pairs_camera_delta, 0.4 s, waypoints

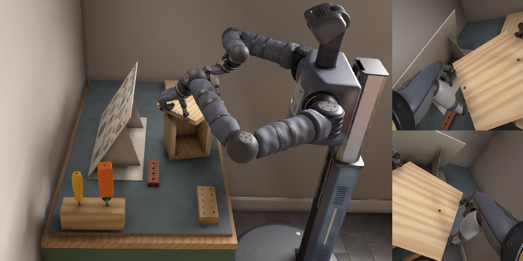R 35 -146 1834, -16 88 44, -81 -37 46, 63, tips 12 -8 123, 15 96 126, 6 43 75, -10 40 66, -22 39 60. L -82 -64 1693, 0 77 63, 83 36 -43, 64, tips 13 8 122, 15 -98 126, 6 -43 74, -10 -40 67, -21 -39 60. Base. Camera 1093, 8 -83 -55

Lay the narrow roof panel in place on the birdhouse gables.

R: position x=+18 y=+21 z=-16 rotation rx=-1.4 ry=+10.2 rz=+7.3 grip=-1 thumb thumb_x=+7 thumb_y=+0 thumb_z=+0 index index_x=+5 index_y=-2 index_z=+1 middle middle_x=+0 middle_y=+0 middle_z=+0 ring ring_x=+0 ring_y=+0 ring_z=+0 little little_x=+0 little_y=+0 little_z=+0 | L: position x=-7 y=+0 z=+15 rotation rx=-0.8 ry=+12.0 rz=+8.0 grip=-1 thumb thumb_x=+6 thumb_y=+0 thumb_z=+0 index index_x=+7 index_y=+2 index_z=+1 middle middle_x=+0 middle_y=+0 middle_z=+0 ring ring_x=-1 ring_y=+1 ring_z=+0 little little_x=+0 little_y=+1 little_z=+0 | base forward=+0 left=+0 turn_left=+0.0
